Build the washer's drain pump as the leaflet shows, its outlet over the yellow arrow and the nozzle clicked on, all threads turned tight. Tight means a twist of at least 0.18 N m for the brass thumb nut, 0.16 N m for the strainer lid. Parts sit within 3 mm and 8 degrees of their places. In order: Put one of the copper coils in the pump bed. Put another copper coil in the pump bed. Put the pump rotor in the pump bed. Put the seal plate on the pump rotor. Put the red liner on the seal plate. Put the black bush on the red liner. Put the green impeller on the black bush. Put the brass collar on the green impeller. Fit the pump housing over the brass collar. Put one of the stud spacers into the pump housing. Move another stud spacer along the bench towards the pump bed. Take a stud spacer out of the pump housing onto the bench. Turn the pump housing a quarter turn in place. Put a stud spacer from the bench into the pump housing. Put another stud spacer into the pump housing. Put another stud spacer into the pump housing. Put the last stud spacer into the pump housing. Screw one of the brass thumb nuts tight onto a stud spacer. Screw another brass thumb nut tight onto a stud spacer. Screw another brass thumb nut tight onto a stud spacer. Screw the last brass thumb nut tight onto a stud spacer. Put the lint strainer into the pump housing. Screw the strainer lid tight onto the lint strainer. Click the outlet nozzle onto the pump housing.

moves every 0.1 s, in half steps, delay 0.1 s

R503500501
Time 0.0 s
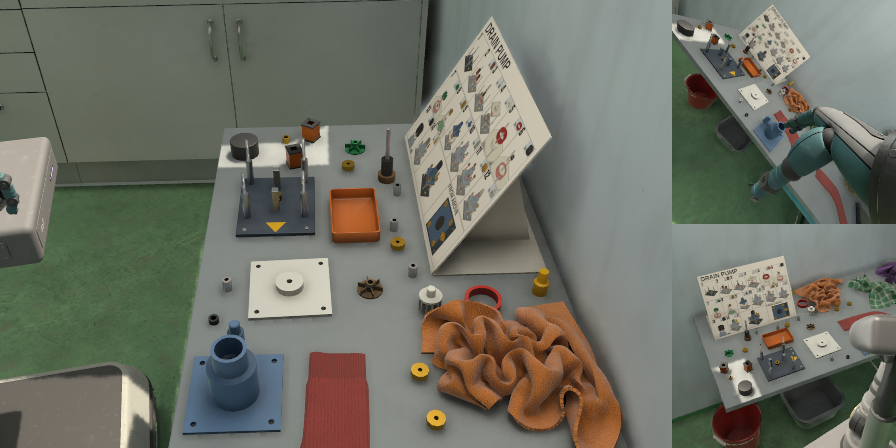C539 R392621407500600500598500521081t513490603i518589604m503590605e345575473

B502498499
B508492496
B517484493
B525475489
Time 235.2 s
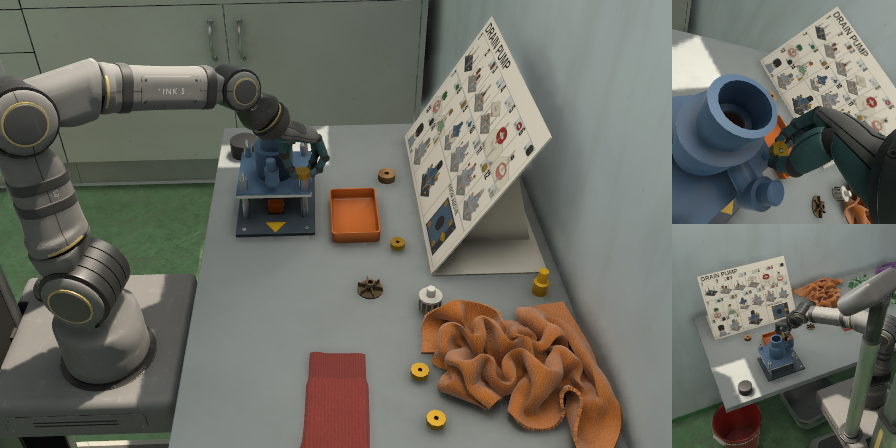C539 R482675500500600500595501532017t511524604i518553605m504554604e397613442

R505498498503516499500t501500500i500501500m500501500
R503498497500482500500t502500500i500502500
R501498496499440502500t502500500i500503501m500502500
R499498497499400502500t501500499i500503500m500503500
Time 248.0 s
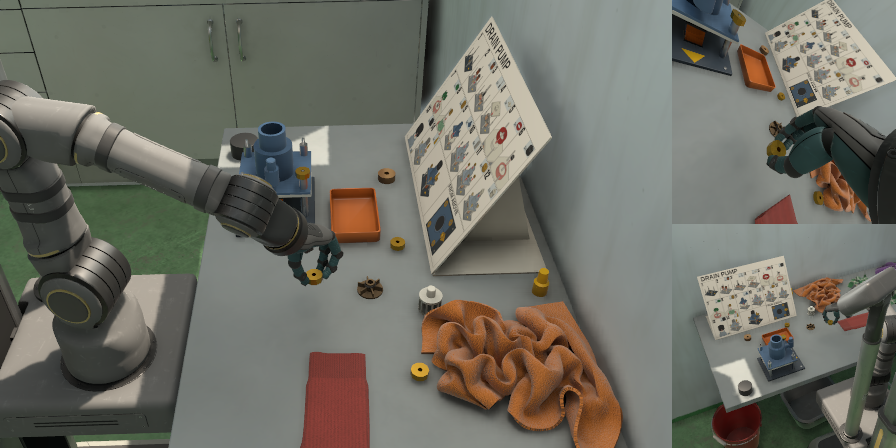C539 R486678442500600500574500567019t513524604i518556605m504555605e394613437

R416470604501454503500
R416470609501452503500
R421470613501452503500
R426470615502452501500
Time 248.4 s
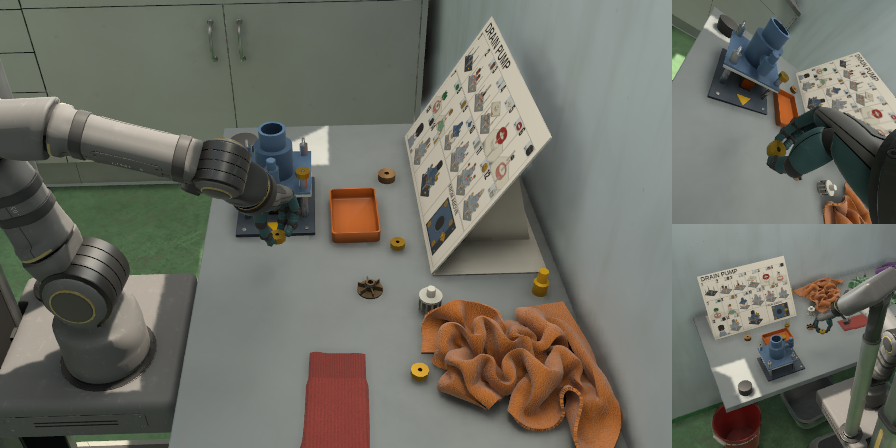C539 R472674459500600500553500585019t513524604i519556605m504555605e383616437

R435470614502452501500
R444470613501450503500
R456472612501450503500t502510498i499493498
R465474609501450503500
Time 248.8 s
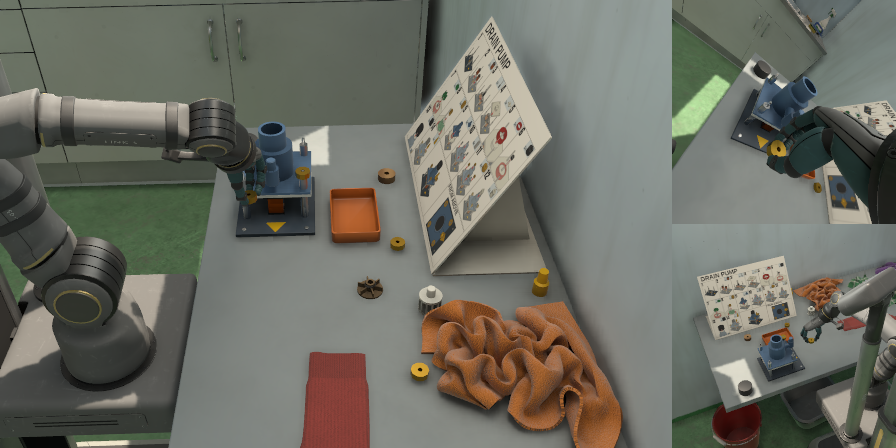C539 R460669478501600500528500596019t513524604i519556605m504555605e380617434

R476476609502450501500
R485476608502450501500
R494478612502452501500
R501478621502452501500
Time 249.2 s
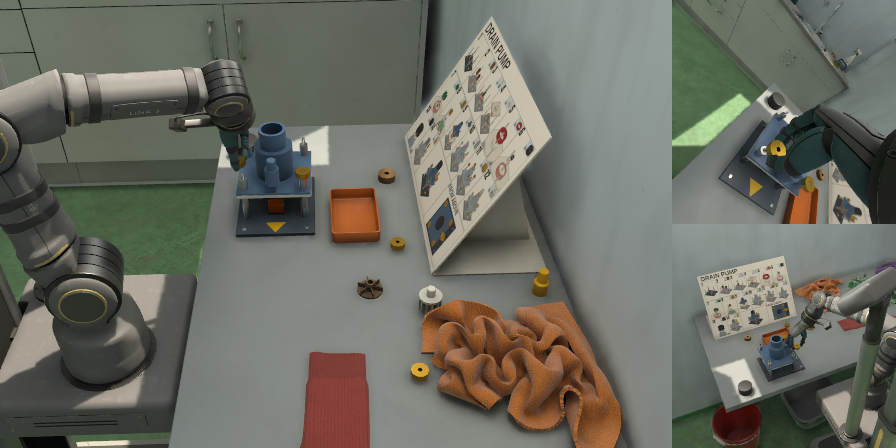C539 R455665497500600499498501600019t513524604i518556605m504555605e390613434

R504486620502454501500
R505498607502456501500
R502514581503466499500
R503528553503480499500
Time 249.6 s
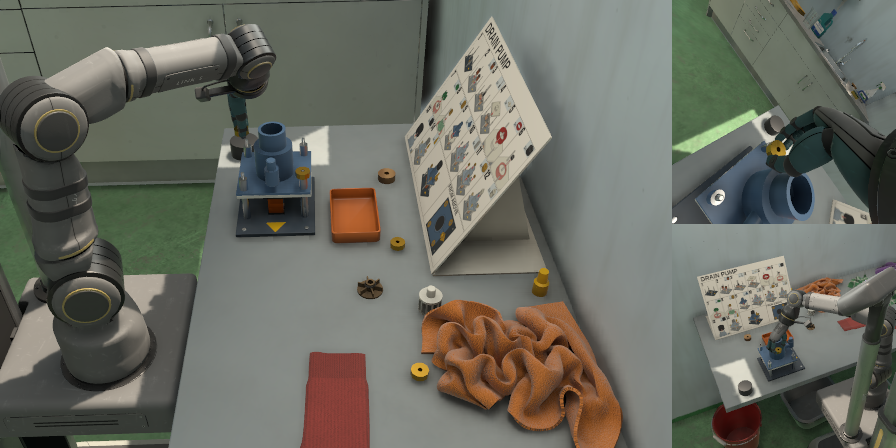C539 R455662517500600499471501596019t514524604i518556605m504555605e409612440

R502532529
R502528512
R501518503
R501512498
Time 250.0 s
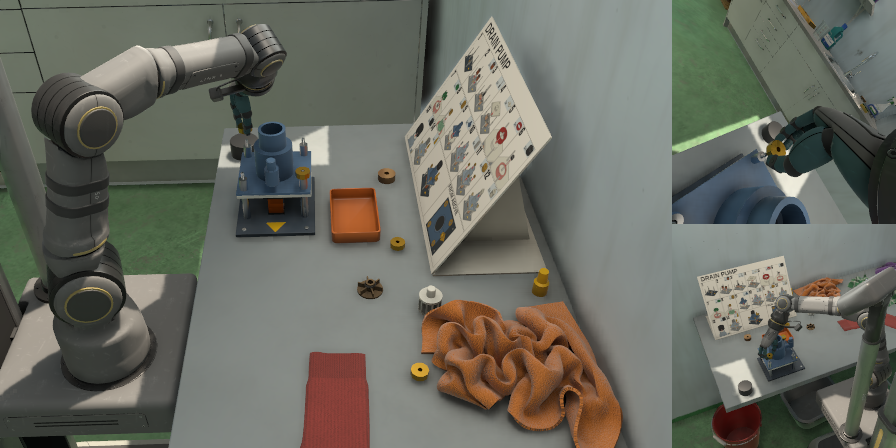C539 R455667524500600500463500593019t514524604i518556605m504555605e416613443

hold
hold
hold
hold
hold
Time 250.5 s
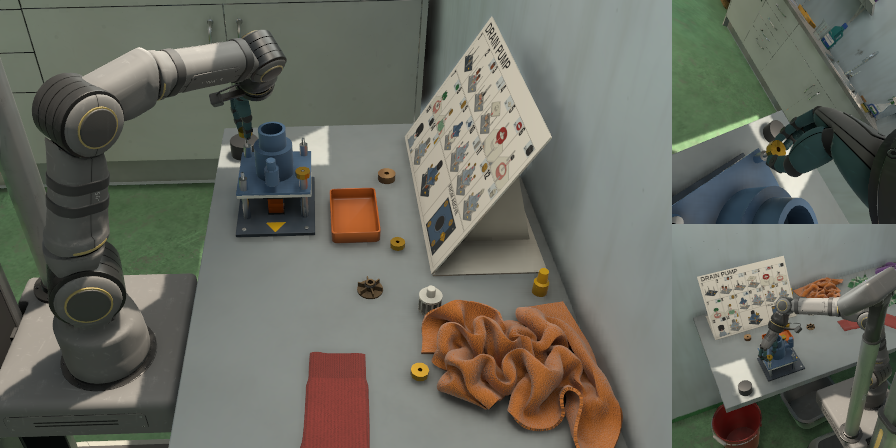C539 R455669524500600500463500593019t514524604i518556605m504555605e416613443

R503498497
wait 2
R501500498499498502500
R501502498499498504500
R503504499500500506500
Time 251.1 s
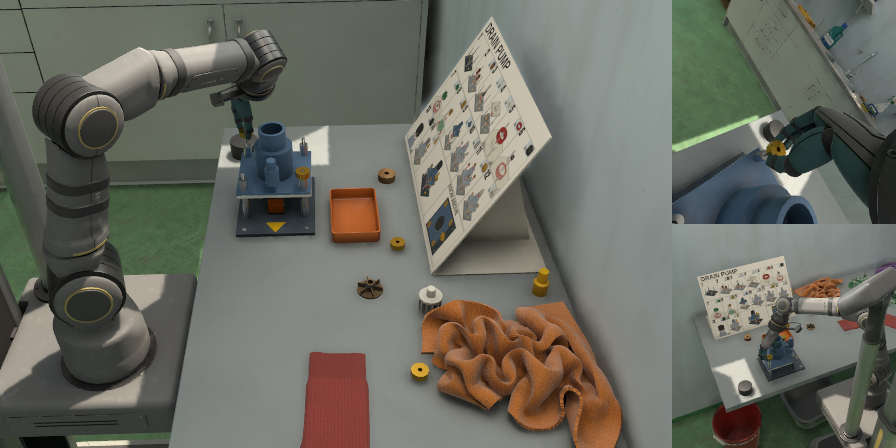C539 R455669524500600500463500593019t514524604i518556605m504555605e416613443

R503504499500500506500
R503508499
R501510498
R501514498
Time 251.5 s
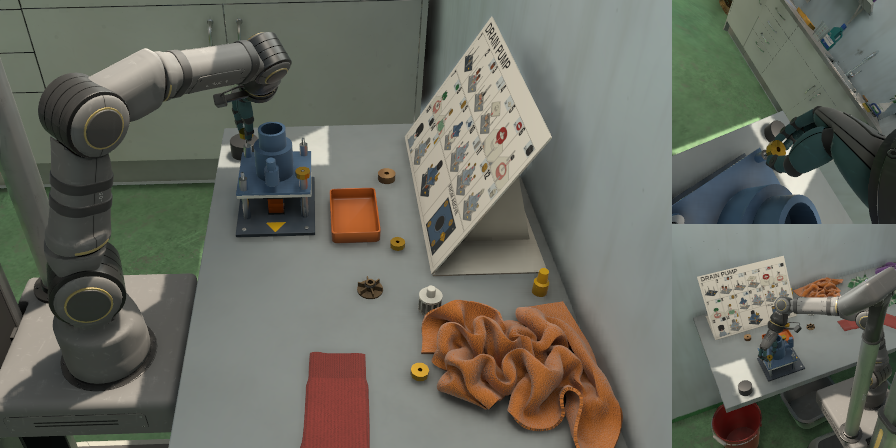C539 R456669524497600500462499593019t514524604i518556605m504555605e418613443

R501514498
R501514498
R501514498500506500500
R501510498500534500500
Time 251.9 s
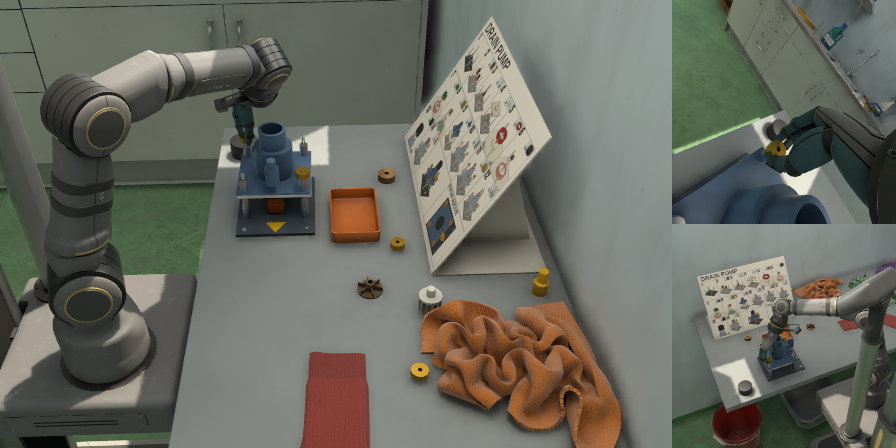C539 R455672524497600499462499593019t514524604i518556605m504555605e419613443

R501506498501566498500
R501500496499592497500t500509497
R501500496499602497500
R501500498499604497500
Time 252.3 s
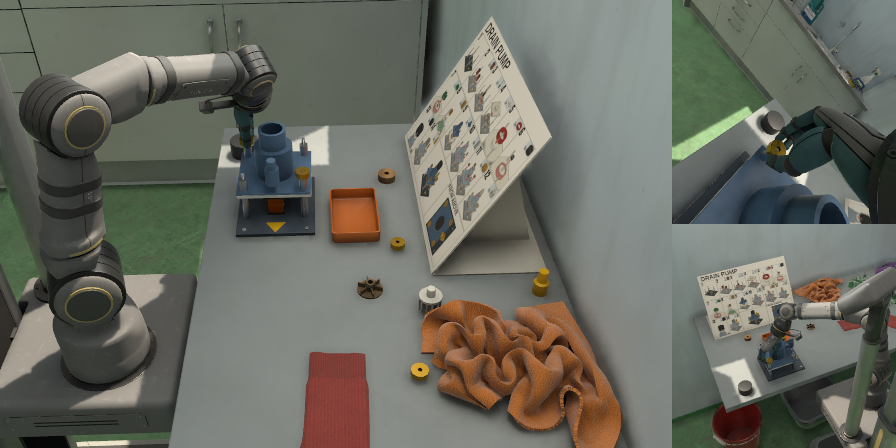C539 R455673524497600500491500600019t514524604i518556605m504555605e411612441

R501500498500604496500
R500500500500604496500
R502500501499600497500t500507498i499494498e447508515
R502500501501572498500t500502500i500498500m500499500
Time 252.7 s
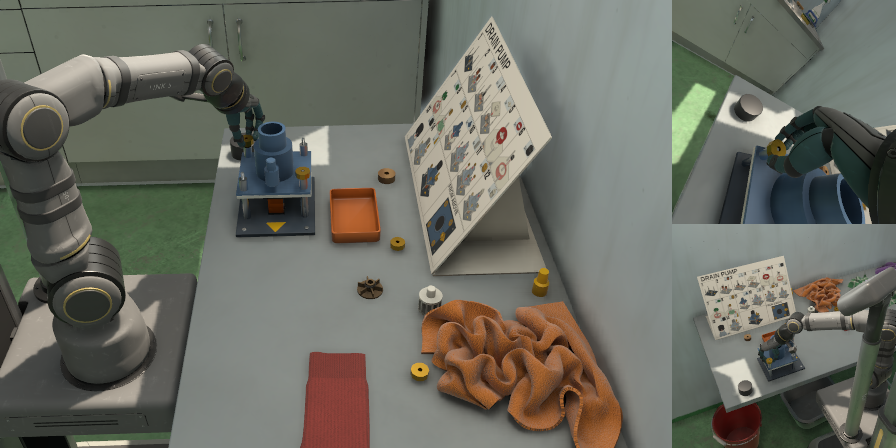C539 R455673524499600500550500587019t513524604i518557605m504555605e399612438

Rt501500500i500501500m500501500
Rt501499500i500502500m500502500
Rt501499500i500502500m500503500
Ri500502500
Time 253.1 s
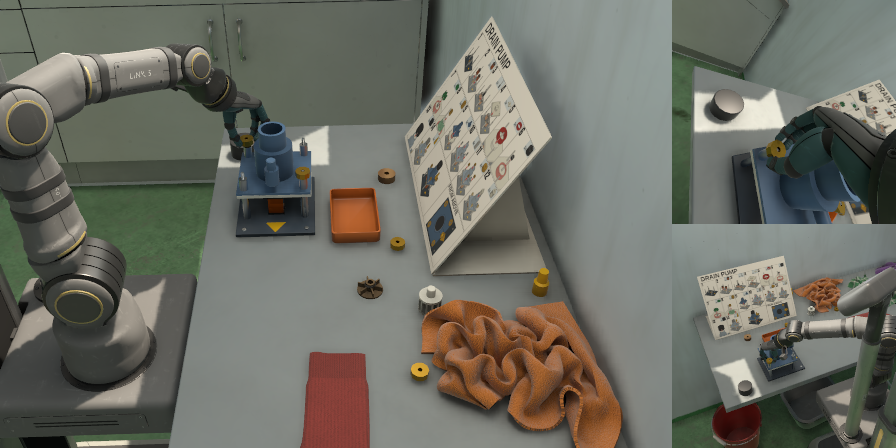C539 R455674524500600500574500567022t512522604i518557605m504556605e394613441

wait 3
Rt501500499
hold
hold
Rt500501500
hold
hold
R504500500
R506502502
R506502513
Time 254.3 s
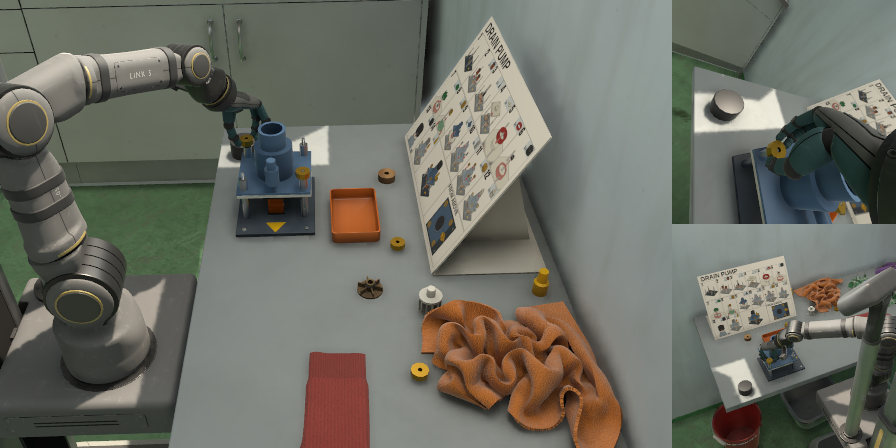C539 R455674525500600500574500567024t513521604i518559605m504558605e395613441

R503502525t500501500
R509502536
R519502538t502505500
R535500531t502508499
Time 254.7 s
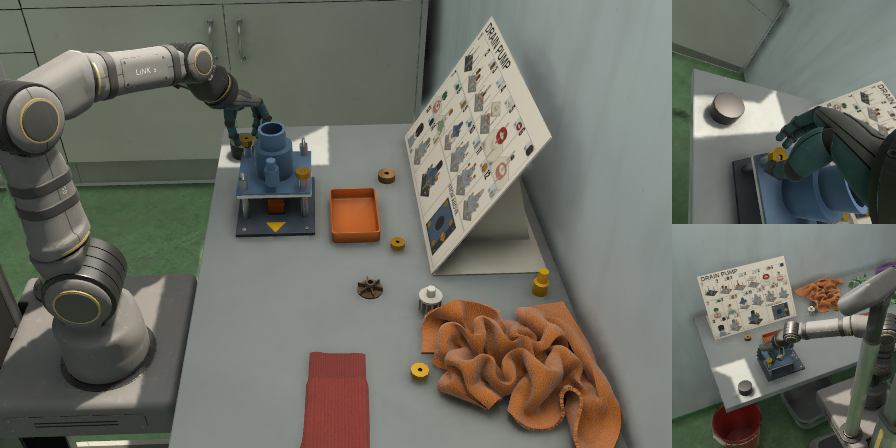C539 R456674528500600500574500567030t512515605i518559605m504558605e399612442

R545498518t500511499
R544498498t497511498
R535500482t495508499
R517500468t497501500
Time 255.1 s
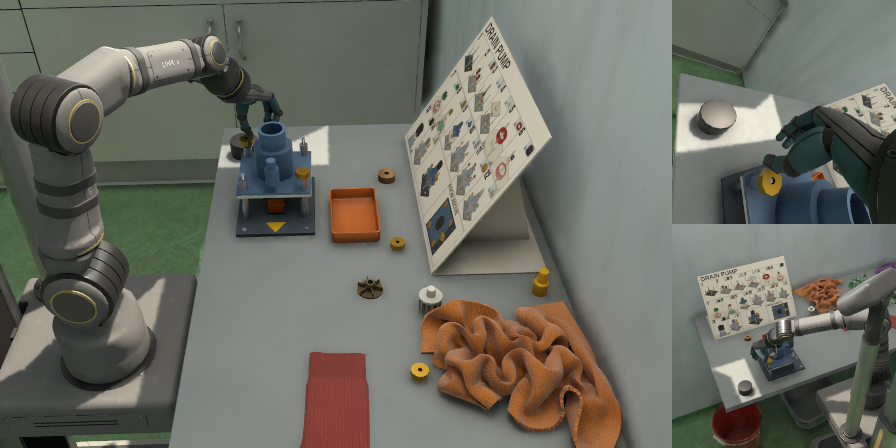C539 R461674532500600500574500567022t516524604i518559605m504558605e411612442

R500500461500500500500t499496501
R483498461t500494501
R469498469i499499500
R462500483t500493501m500501500
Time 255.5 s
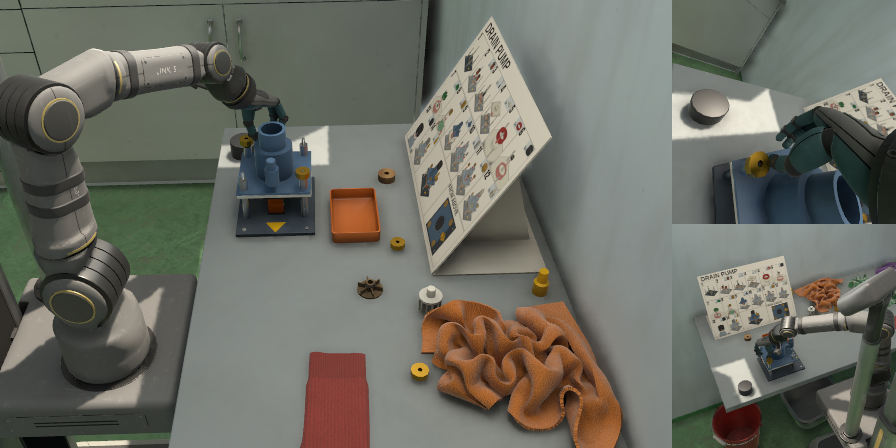C539 R463674526500600500574500567020t512526604i518559605m504558605e402612443

R460500497t502493501
R468500515t503494501
R480500529t505496501
R500500539t505499500
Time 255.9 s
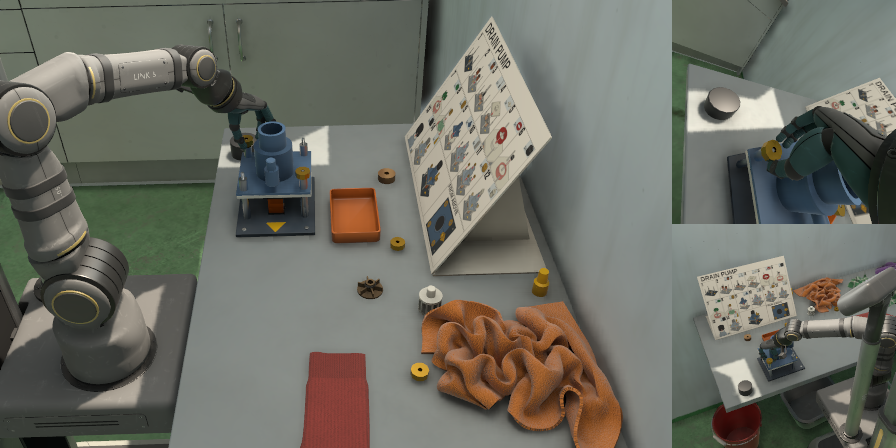C539 R457674525500600500574500567028t510518605i517558605m504559605e395613442

R518502537t503502500
R534498529t502504499
R541496516t500507499
R543496500t497508499
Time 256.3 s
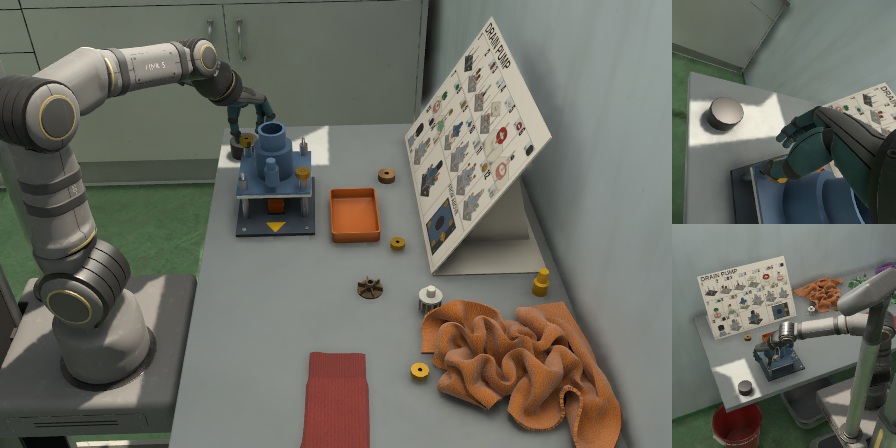C539 R457675531500600499574500567033t517513605i517558605m504559605e404612443

R535500482t495508499
R520502465t493505499e438500514
R504502458t493502500e408502520
R485500462t494498500e407506512
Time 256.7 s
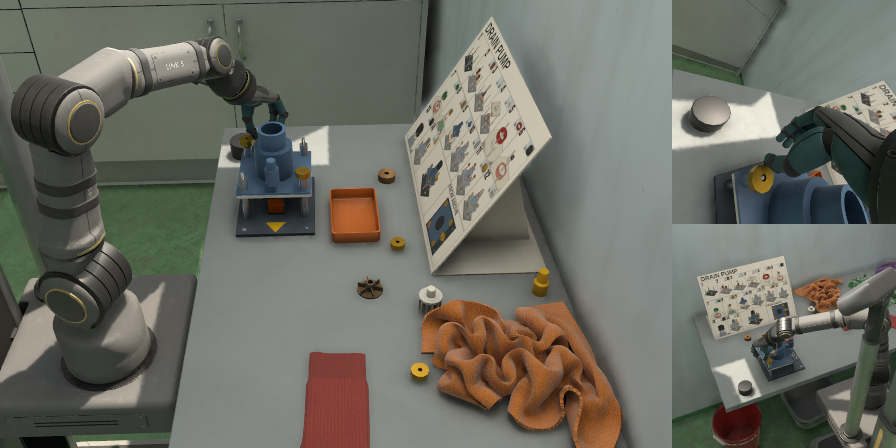C539 R463674530500600500574500567021t516525603i517558605m504559605e408612443

R472498467t495495501
R462498481t497493501
R460498497t500492502
R471498514t503494501
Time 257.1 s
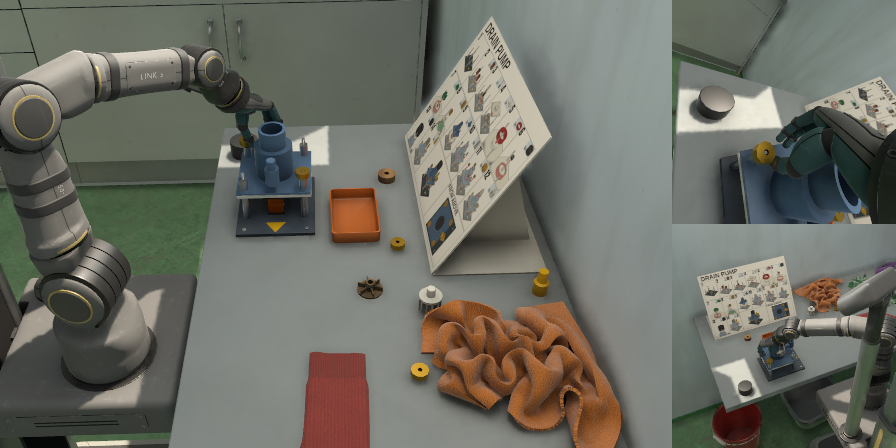C539 R460674524500600500574500567022t508524603i517558605m504559605e395613444

R483500528t504496501
R503500536t505499501
R518502537t505502500
R533500530t505506500
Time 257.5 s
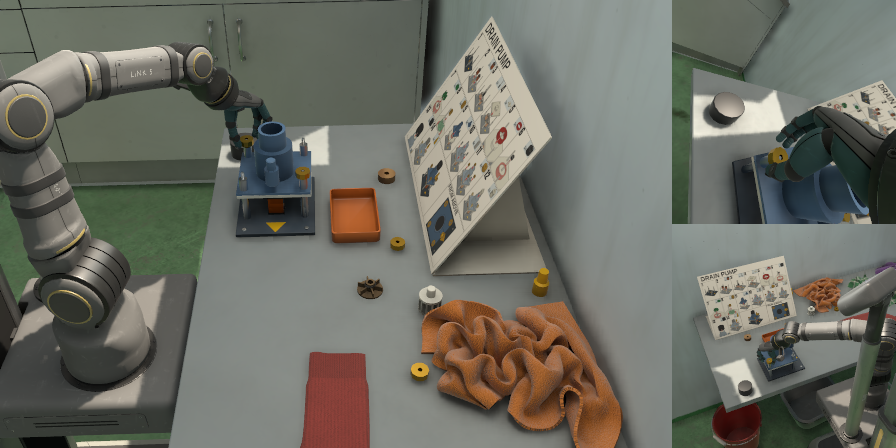C539 R456675528500600500574500567032t509513605i517558605m504559605e394614445

R543498517t503510499
R544496498t500512499
R538498481t496511498e518498492
R522500466t494507499e497498486
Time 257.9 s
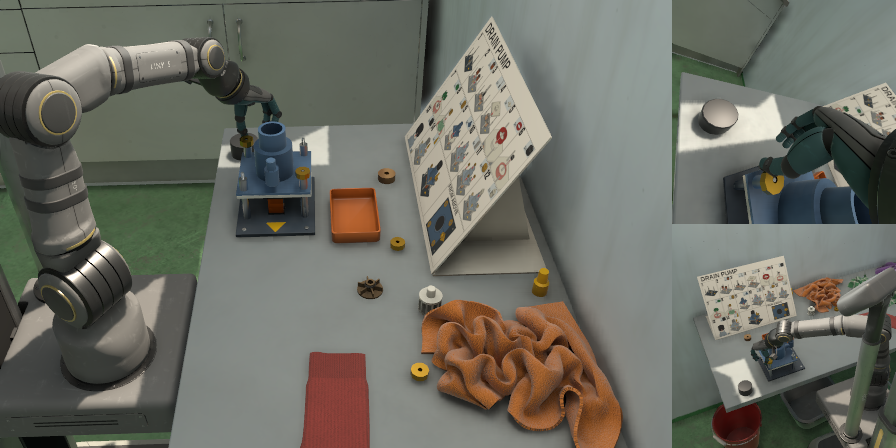C539 R461675532500600500574500567027t519518605i517558605m504559605e402613447

R505502459t493502499
R485500462t496498500
R469498469t497495501
R462496483t499492502
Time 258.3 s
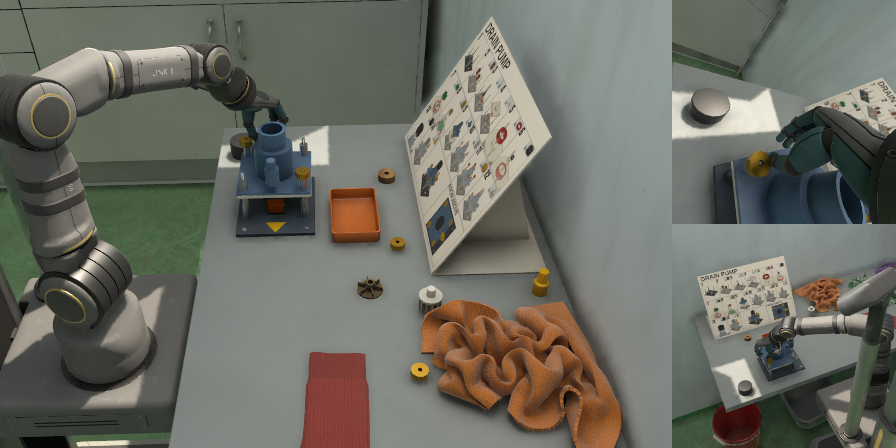C539 R463675526500600500574500567018t513528603i517558605m504559605e399613445

R459498495t501491502
R468498498t503492501
R479500498t505495501
Rt503499500
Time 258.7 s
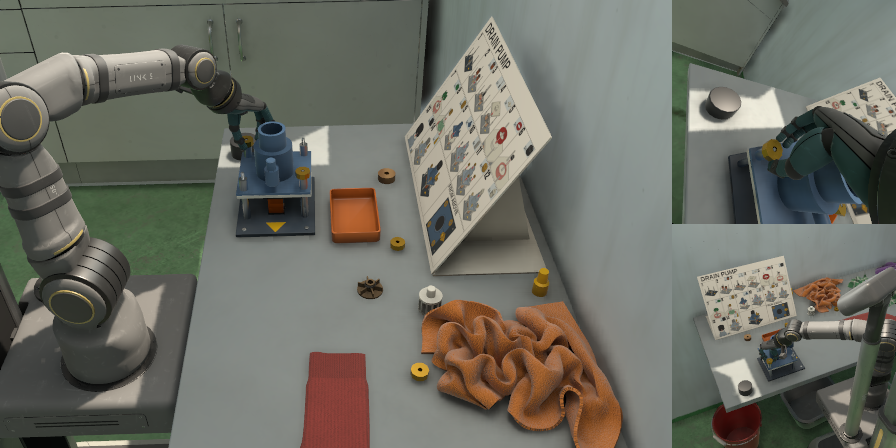C539 R456675524500600500574500567027t510519604i517558605m504559605e391614444

Rt501502500
hold
R501498498
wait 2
R507500498
R510500502
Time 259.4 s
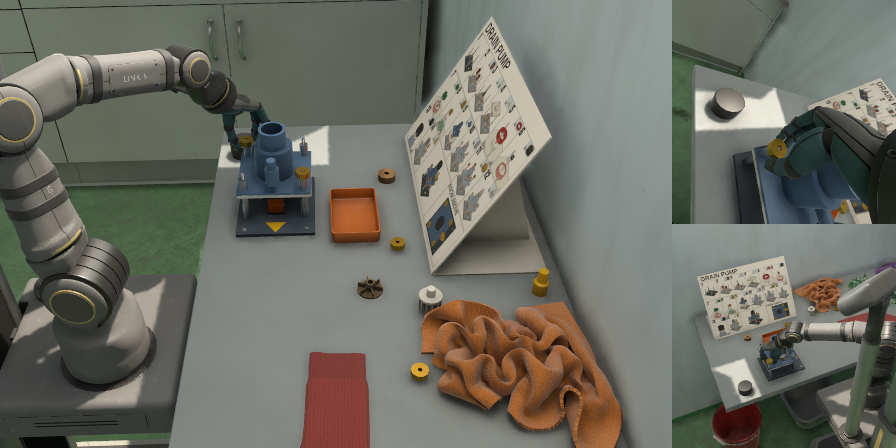C539 R455675524500600500574500567026t513520605i517558605m504559605e390614443

R507500514
R501500530
R507500542
R520500542
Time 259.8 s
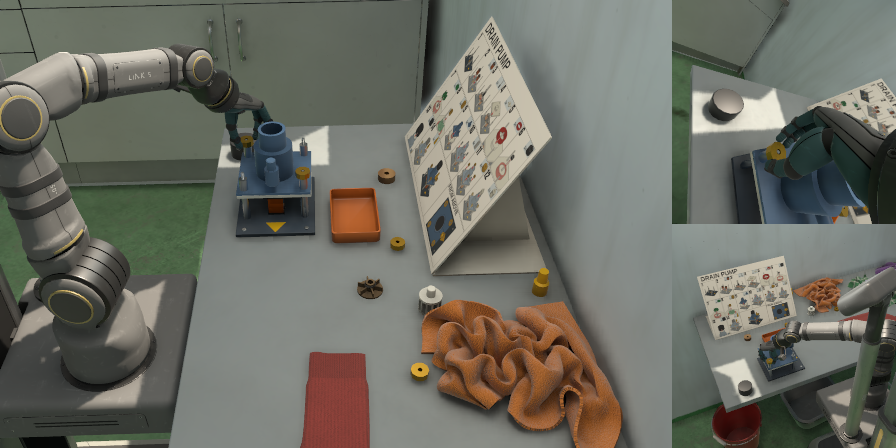C539 R456675526500600500574500567029t511517605i517558605m504559605e392614444

R537498532t502507499
R548498515t500510499
R550498494t497511499
R545498475t495508499
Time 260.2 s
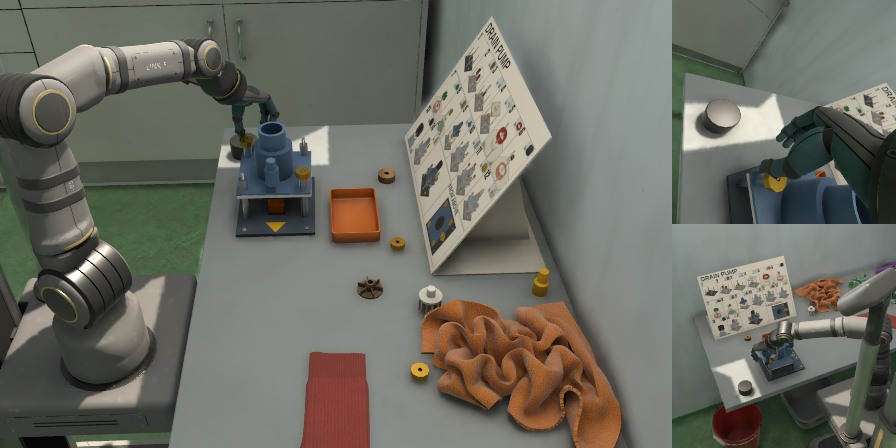C539 R459675532500600500574500567029t518517605i517558605m504559605e401613448

R526500463t495504499
R508500458t498498500
R488500461t500496501
R474498464
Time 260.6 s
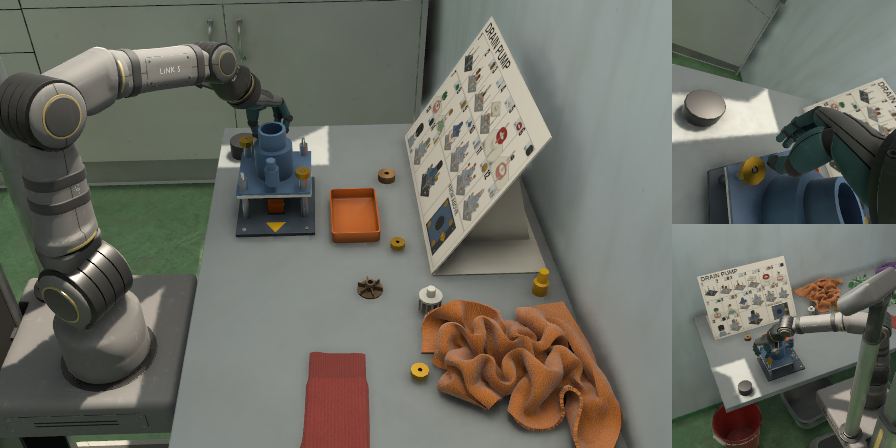C539 R465675527500600500574500567022t512524604i517558605m504559605e403613445

R461496478
R457498494t500499500
R462498515
R474500533
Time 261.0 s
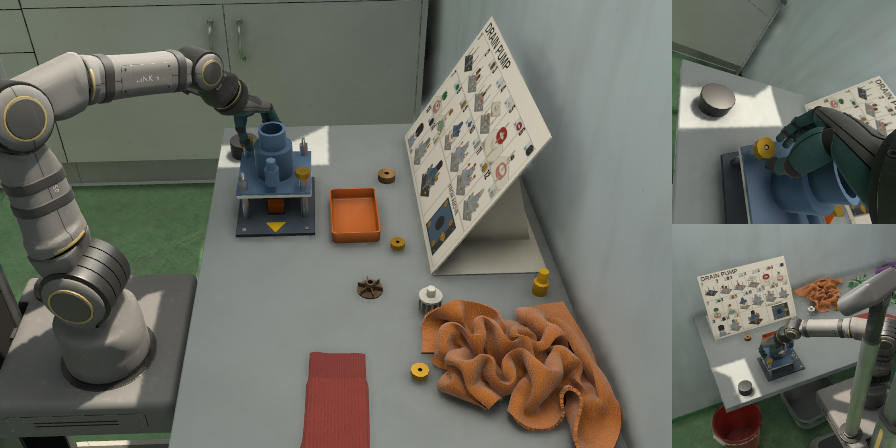C539 R459675523500600500574500567025t512520605i517558605m504559605e393614444

R492500542e519500523
R512500546t504502500e536498529
R531500536t504506499
R547498523t503510499
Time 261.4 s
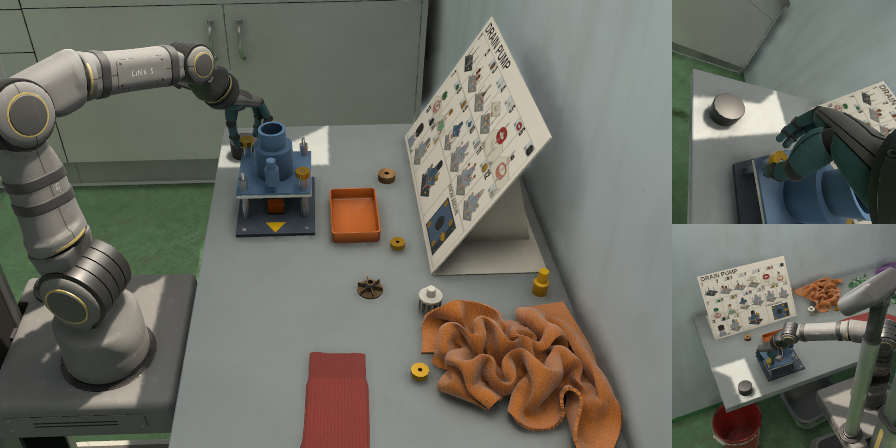C539 R456675529500600499574500567033t512512605i517558605m504559605e394614447

R551498501t499511498
R549498481t497509498
R532498463t495505499
R514500454t497499501
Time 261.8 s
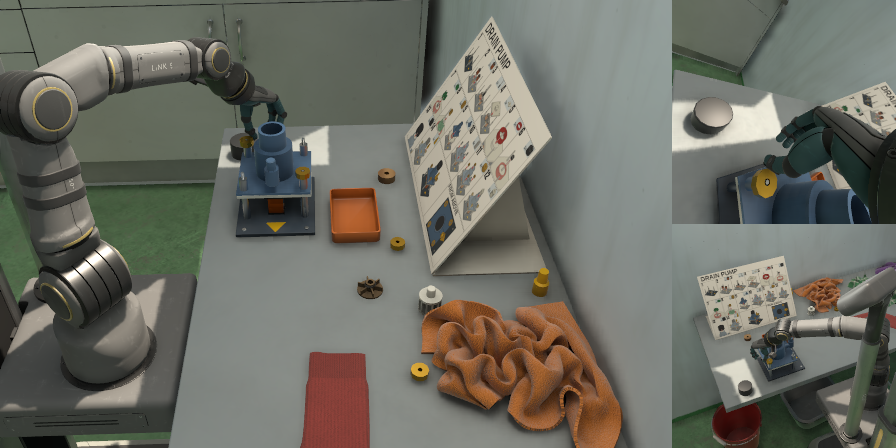C539 R463675531500600500574500567023t515523604i517558605m504559605e400613449

R490500455t499496501
R472500461
R461498478
R457496494t500499500
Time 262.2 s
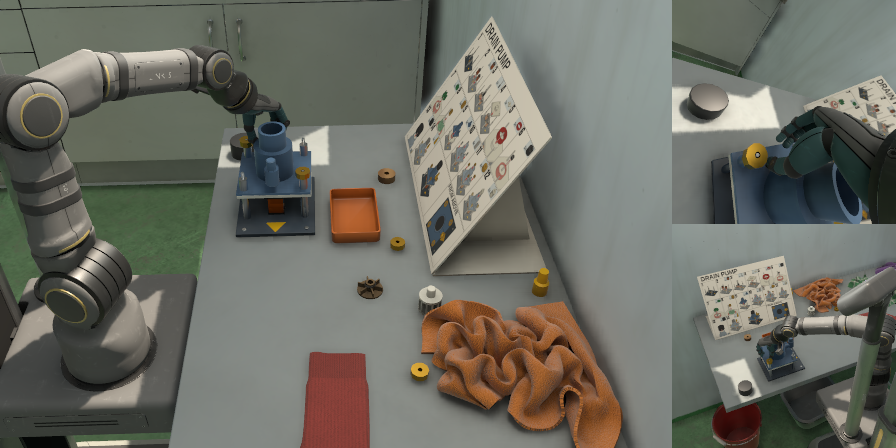C539 R463675524500600500574500567025t513521604i517558605m504559605e396613445

R464498503
R473498504
R484500502
hold
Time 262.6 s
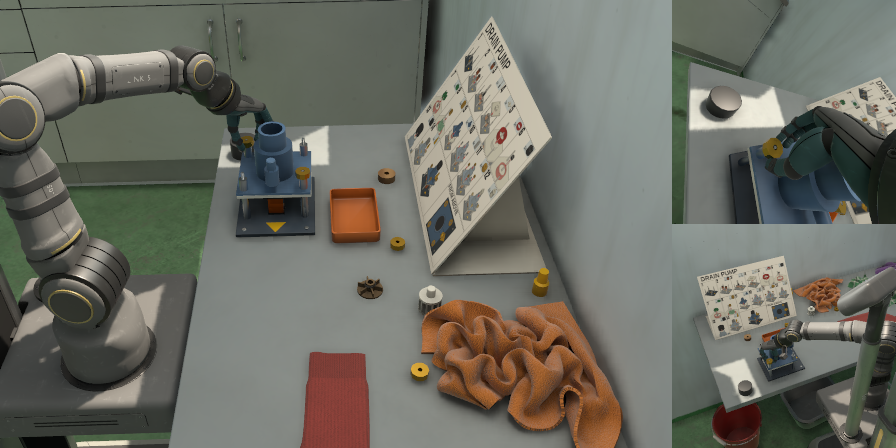C539 R456675524500600500574500567026t512520604i517558605m504559605e390614444

hold
hold
R501498498500456500500
R501496498500414500500
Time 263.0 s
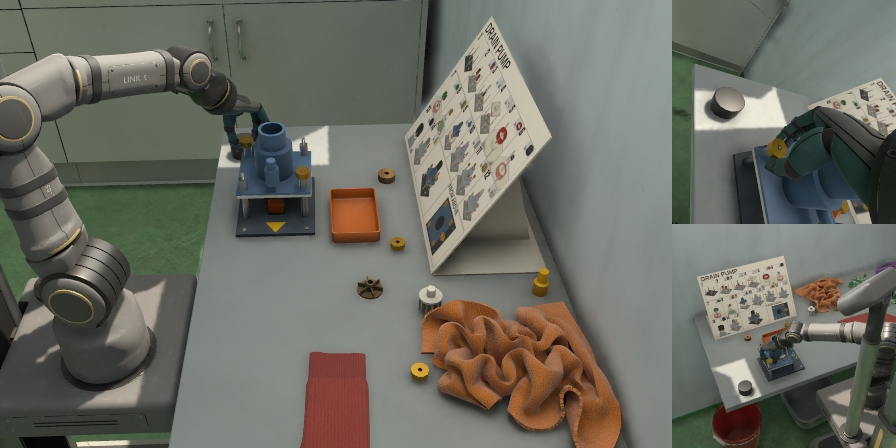C539 R455675524500600500574500567026t513520604i517558605m504559605e389614444

R501498498499380502500
R503500499500370500500
R501500498500366500500
R501498498503372499500t500503500i500496500m500498501
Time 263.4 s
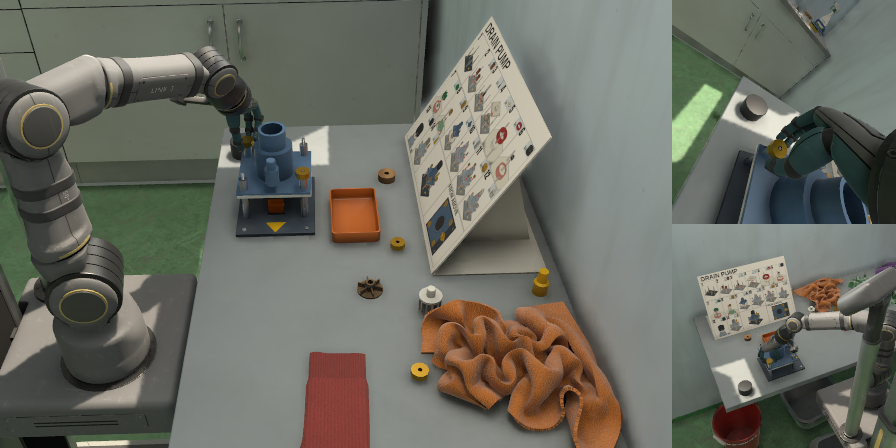C539 R455675524499600499526501596026t513520604i517559606m504559605e402612439

R501498498503404499500t500505500i500494500m500496500
R501498498502444501500i500499500m500495500
R501498496500472500500t500504500m500497500
R501498496500492500500t500504499i500494499
